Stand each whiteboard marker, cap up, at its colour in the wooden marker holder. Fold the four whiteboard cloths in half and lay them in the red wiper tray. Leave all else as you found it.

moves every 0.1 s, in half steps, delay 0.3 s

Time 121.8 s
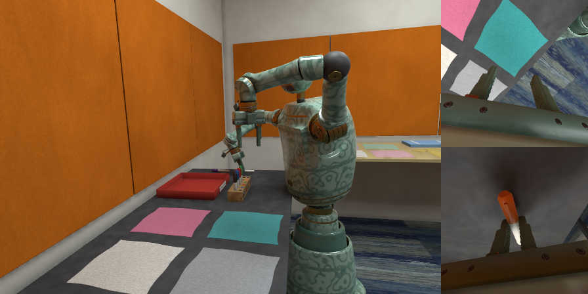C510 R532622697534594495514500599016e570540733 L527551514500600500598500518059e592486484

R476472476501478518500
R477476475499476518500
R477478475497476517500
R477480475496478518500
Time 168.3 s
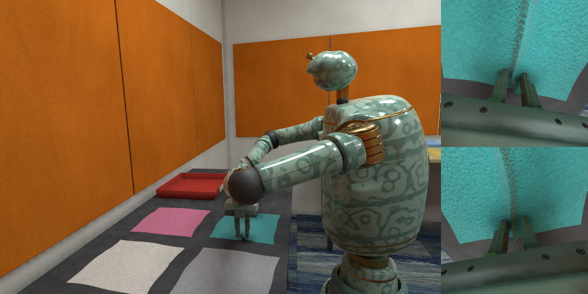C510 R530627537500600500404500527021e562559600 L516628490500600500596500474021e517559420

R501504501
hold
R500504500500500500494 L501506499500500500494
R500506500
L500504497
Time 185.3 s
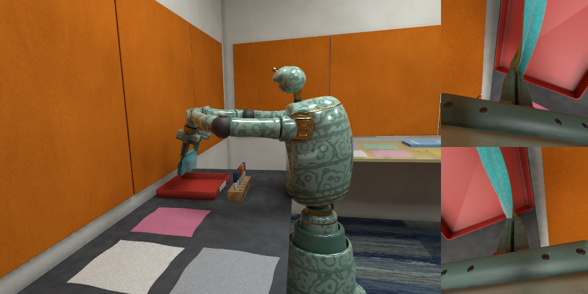C510 R461578663467594508409466524002e542536695 L449578616467594509591534476002e504535550

hold
hold
hold
hold
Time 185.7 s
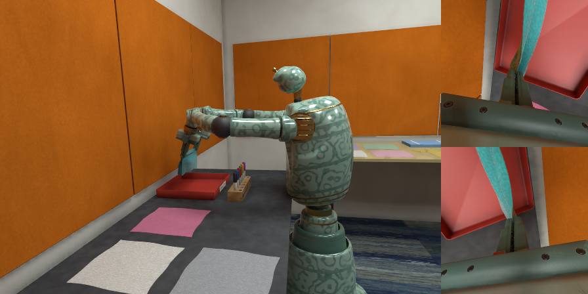C510 R461578663467594508409466524002e542536695 L449578616467594509591534476002e504535550

hold
hold
hold
hold
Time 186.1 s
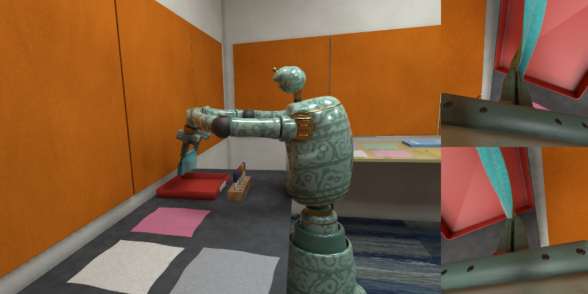C510 R461578663467594508409466524002e542536695 L449578616467594509591534476002e504535550

hold
hold
hold
hold
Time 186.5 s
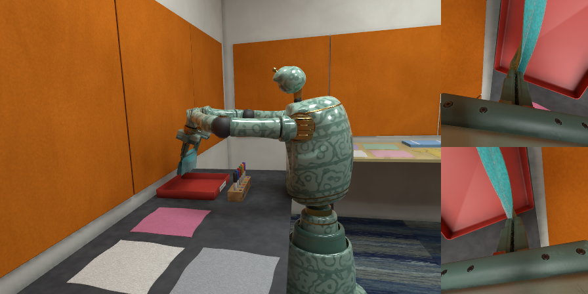C510 R461578663467594508409466524002e542536695 L449578616467594509591534476002e504535550

hold
hold
hold
hold
R496500499500500503500 L497500500500500503500
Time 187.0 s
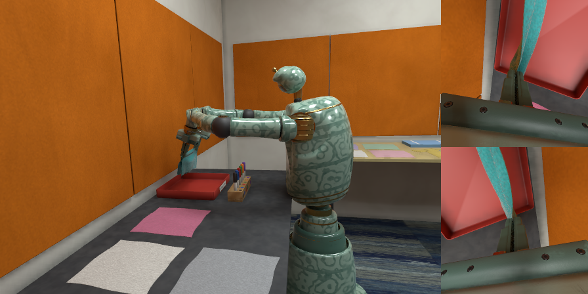C510 R461578663467594508409466524002e542536695 L449578616467594509591534476002e504535550

R492502497501500504500 L492502497501500504500
R482508496503498508500 L482508496503498508500
R472514494504498513500 L475512494504498513500
R460520494506498517500 L465518496504498518500
R453524493506498520500 L458524494506498520500
R453528496504498521500 L455528497506498520500
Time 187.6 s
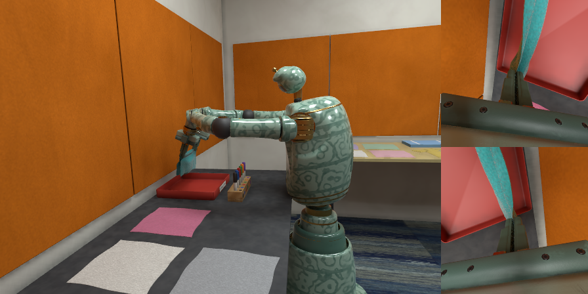C510 R459579663464593509410462523002e541537694 L446579616464593510590538477002e503536549

R455532500506498520500 L456532502504498518500
R458536506504498518500 L459536507504500518500
R462536507503500517500 L463536509504500516500
R470532507503500511500 L472532509503500511500
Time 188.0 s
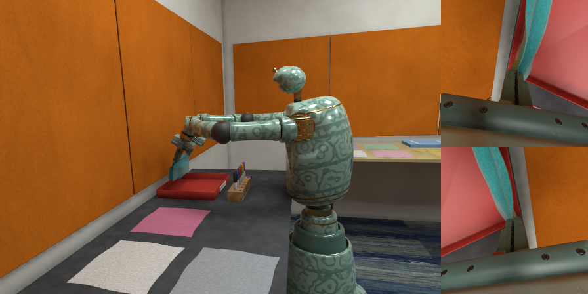C510 R449584662452587512416450521002e539542689 L437585614451587512584550479002e503541548

R479526507503500508500 L479526507503500508500
R489518503 L487518504503500506500
R493510501501500504500 L494508503
L497502500
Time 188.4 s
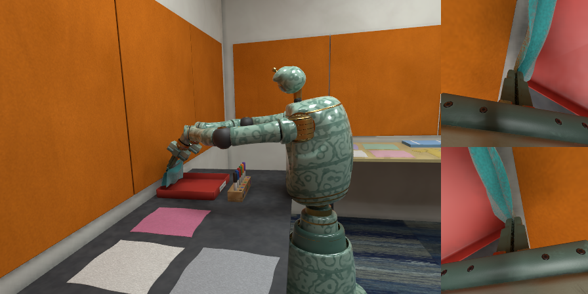C510 R440592663443581514422441519002e538548685 L429593616442581513578559481002e504547551

hold
hold
hold
hold
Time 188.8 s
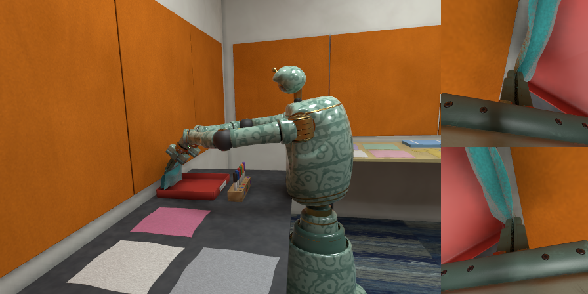C510 R438595664440579515424438519002e538550684 L427596616440579514577561481002e504549552

hold
hold
hold
R503500500 L504500499
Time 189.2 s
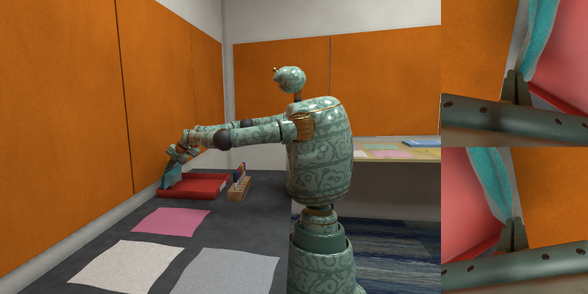C510 R438595664440579515424438519002e538550684 L427596616440579514577561481002e504549552

R504502499 L507502499
R511506497 L510506499
R514508497 L514508497
R517512497 L518512496
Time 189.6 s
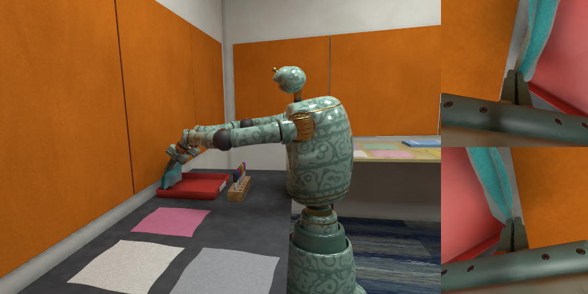C510 R438595664440579515424438519002e538550684 L427596616440579514577561481002e504549552

R521516493 L520516494
R523516494 L521518493
R523518494499500499500 L523518494
R523520494 L523518494500500497500
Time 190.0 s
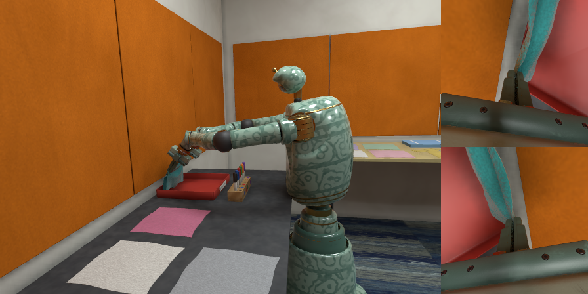C510 R441598663440579515424438519002e539551686 L430598616440579514577561481002e504550549

R523520494499498496500 L521518496
R521518496499498496500e504500510 L521520496499500496500
R521520496499500496500 L523520494497500494500
R521520496499500493500 L523520494499500493500
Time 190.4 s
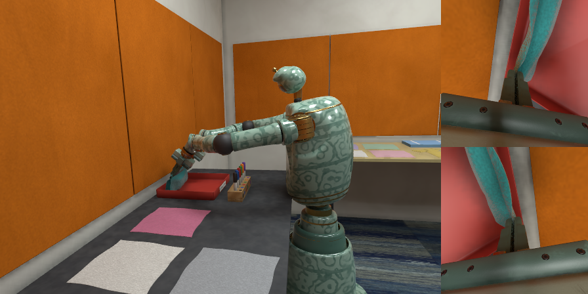C510 R446602662441579515423439519002e541553690 L434603615441579514577561481002e504553546

R523520494499500493500 L520520494499500493500
R521520493499500496500 L520520494e499502493
R521520496499500496500 L521520496499500496500
R521520496499500496500 L521520496
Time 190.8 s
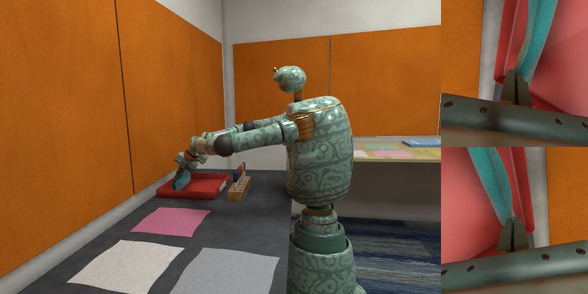C510 R450607661444582513421442519002e542554692 L439607614444582513580557481002e505554544

R520520494499500496500 L521522496499500496500
R520520494499500496500 L520520494499500496500
R518522496 L520520494
R520522494500500497500 L520522494500500497500
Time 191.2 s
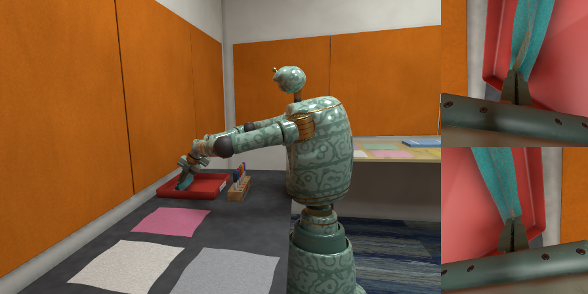C510 R455612660447584512419445520002e543556694 L443612613447584513581555480002e505556542

R521520496500500497500 L520522497500500497500
R520520497500500497500 L518520496500500497500
R517522497500500497500 L518520496499500496500
R516518496500500497500 L516518496
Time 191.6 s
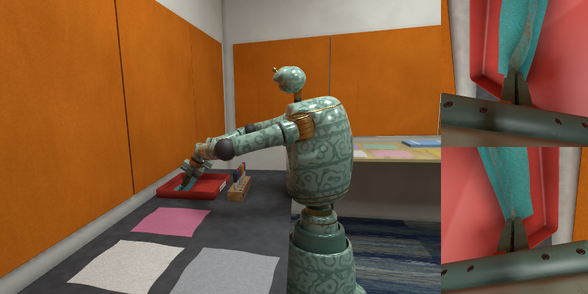C510 R459617659449585512417448520002e544559695 L448617612449585512583552480002e505558541

R513512496 L511514497
R508508497499500499500 L508508497
R504504499 L506504497
R503502500
